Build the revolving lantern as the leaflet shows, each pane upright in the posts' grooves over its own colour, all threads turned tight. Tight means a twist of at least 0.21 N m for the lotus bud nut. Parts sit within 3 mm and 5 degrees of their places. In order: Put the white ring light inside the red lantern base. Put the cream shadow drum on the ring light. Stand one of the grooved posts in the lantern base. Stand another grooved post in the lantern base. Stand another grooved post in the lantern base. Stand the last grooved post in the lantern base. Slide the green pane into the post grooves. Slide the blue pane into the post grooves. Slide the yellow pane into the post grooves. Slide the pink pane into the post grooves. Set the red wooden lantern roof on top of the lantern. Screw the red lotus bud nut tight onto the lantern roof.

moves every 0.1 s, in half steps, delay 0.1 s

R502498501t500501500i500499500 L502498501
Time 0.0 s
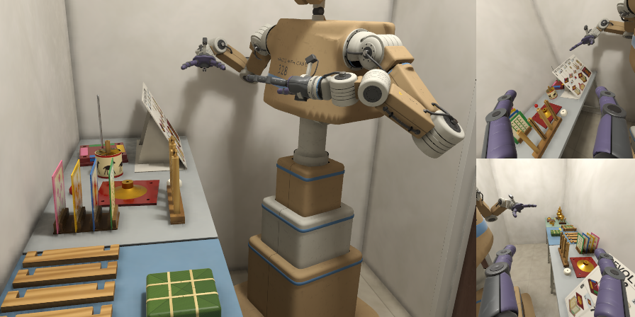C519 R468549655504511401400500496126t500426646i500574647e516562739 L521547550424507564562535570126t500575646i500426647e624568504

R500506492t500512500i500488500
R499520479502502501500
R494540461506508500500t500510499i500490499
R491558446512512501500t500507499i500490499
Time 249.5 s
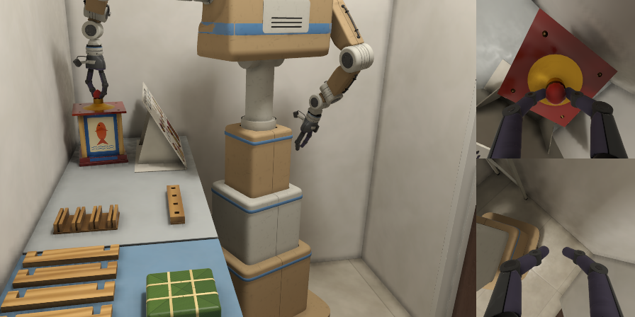C519 R570637699477591534564488576021t500481646i500519647e605536636 L368576656498600501423498564025t500521646i500480646e392478613

L504496498499608502500e500504500
L503496499498606503500
L504496498498608503500t500477490i500530486e500504500
Re503506499 L504496498497608501500
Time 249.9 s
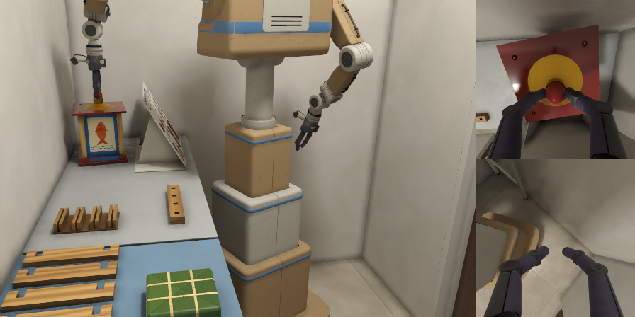C519 R570637698477591534564488576021t500481646i500519647e605535636 L368576656498600501491499600025t500521646i500480646e392478614

L504496498497606501500e499506502
L504496498499608502500
L504496498499602502500
L504496498497562501500
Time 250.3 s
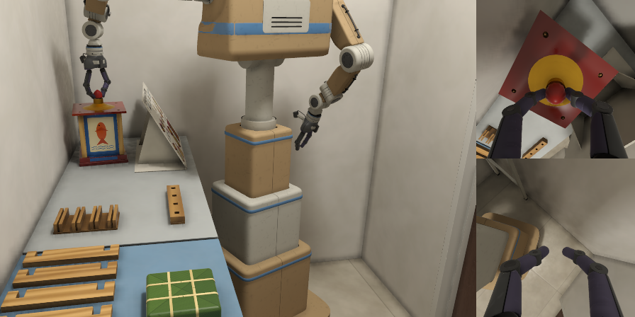C519 R570637699477591534564488576021t500481646i500519647e605535636 L368576656498600501564500577024t500521646i500480646e392478613

hold
L504496498500504500500
hold
hold
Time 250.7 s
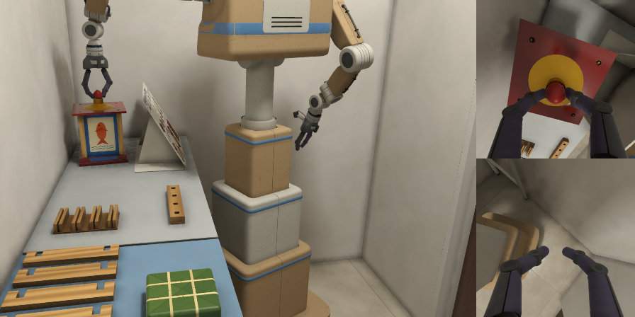C519 R570637699477591534564488576021t500481646i500519647e605535636 L368576656498600501578501563024t500521646i500480646e392477614

Lt500483493i500523491
L504496500500490500500t500494498i500508498
L504496500500454500500t500501500i500499500
L503496499503416499500t500503500i500497500
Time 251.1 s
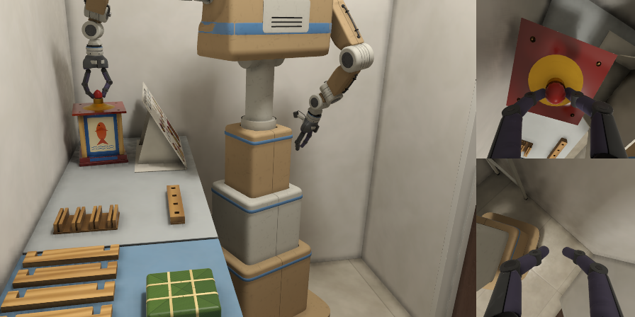C519 R570637699477591534564488576021t500481646i500519647e605535636 L368576656498600501574501568026t500521646i500478647e392477614

L503496499503396499500t500505500i500496500
L503496499501392498500t500505500i500495500
L503498499501394498500i500497500
L503498499503394499500
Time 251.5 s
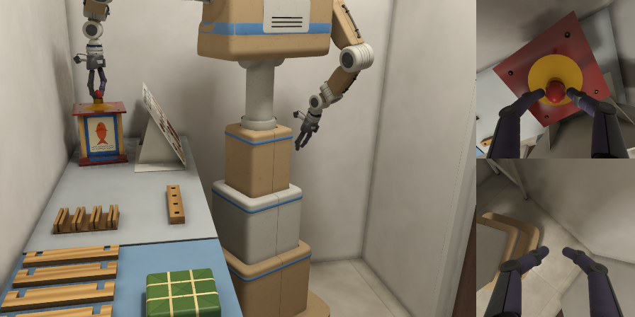C519 R570637699477591534564488576021t500481646i500519647e605535636 L368576656498600501508499600036t500527646i500474647e392480613

L501496498503392499500
L501496498501392498500
L504498498501392498500
L504498500503392499500
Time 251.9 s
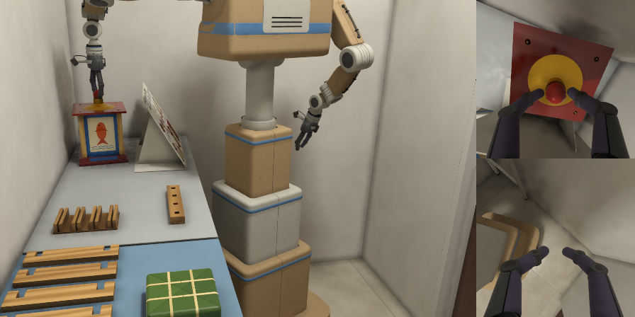C519 R570637699477591534564488576021t500481646i500519647e605536636 L368576656499600501435498576037t500527646i500473647e392484612

L503496499502394501500e500506500
L504496498501394498500e501496503
L504496500501394498500
L503496499501392498500e502500508
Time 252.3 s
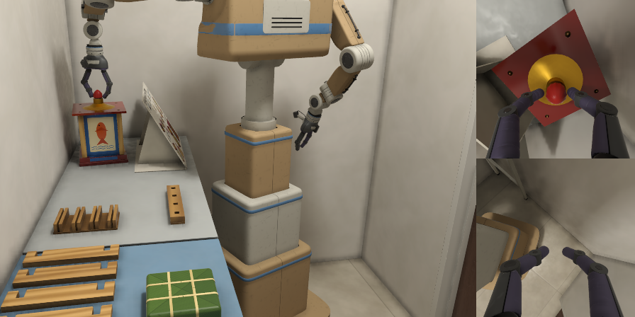C519 R570637699477591534564488576021t500481646i500519647e605536636 L368576656498600501400498508037t500527646i500473647e392486611

L503496499503394499500
L503496499503394499500e499498502
L502498497501394498500
L503496499503392499500e500498500
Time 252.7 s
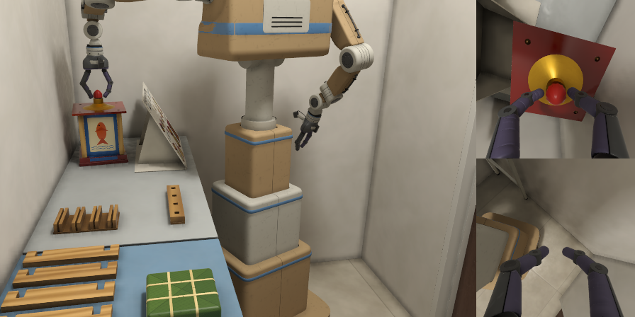C519 R570637699477591534564488576021t500481646i500519647e605536636 L368576656498600501423499436037t500527646i500473647e392486611

L503498499503392499500
L503496499503392499500e500498500
L504498498501394498500e501496505
L503496499501394498500e503494506
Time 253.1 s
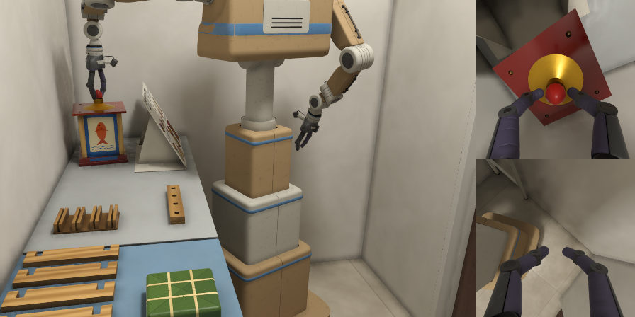C519 R570637699477591534564488576021t500481646i500519647e605536636 L368576656498600501492501400037t500527646i500473647e392486611

L503496499503392499500
L503496499503400499500e499504502
L503496499501438498500
L503496499500476500500
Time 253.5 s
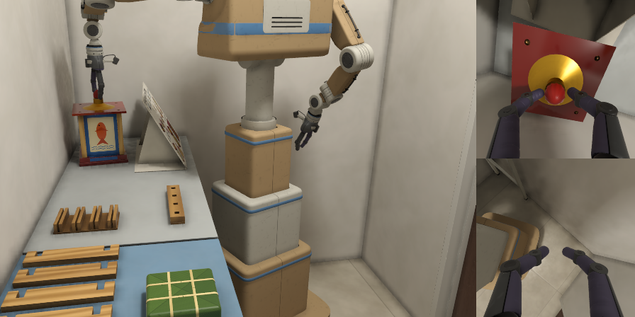C519 R570637699477591534564488576021t500481646i500519647e605536636 L368576656498600501560502420037t500527646i500473647e392486612

hold
hold
Lt500495500i500505500
hold
Lt500495500i500505500
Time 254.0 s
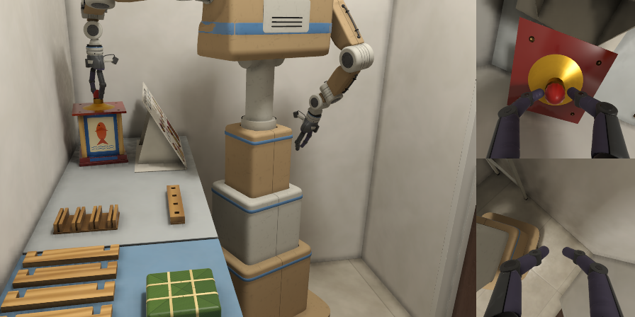C519 R570637699477591534564488576021t500481646i500519647e605535636 L368576656498600501564502423035t500526646i500474647e392486612

Lt500495500i500501500
Lt500495498i500509497
Lt500482493i500529488
Lt500471485i500544475
L503496499t500467482i500547470
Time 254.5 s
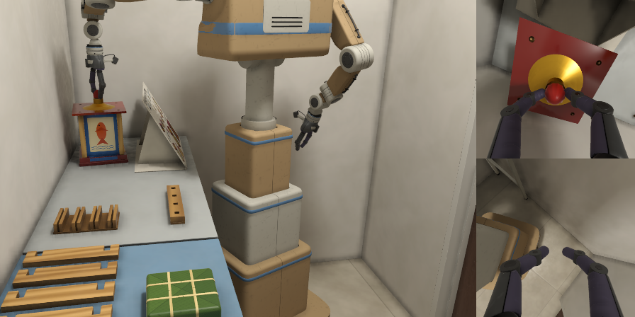C519 R570637699477591534564488576021t500481646i500519647e605535636 L368576656498600501564502423026t500521646i500478646e392486612

L503496499500508500500t500467482i500547470
L503494499500546500500
L503494499499588502500
L503496499499608502500
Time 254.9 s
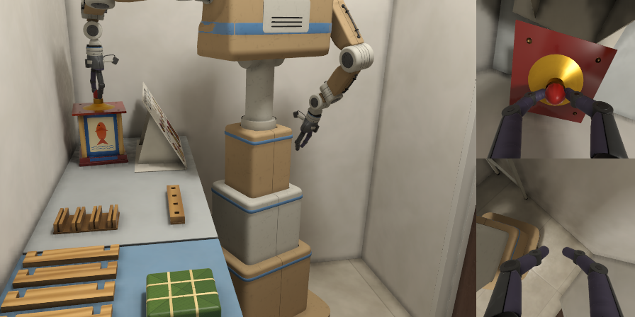C519 R570637699477591534564488576021t500481646i500519647e605535636 L368576656498600501553502415024t500520645i500479646e392486612

L503496499499610502500e500478504
L504494500499612502500
L504494500497612501500
L504496500496612502500
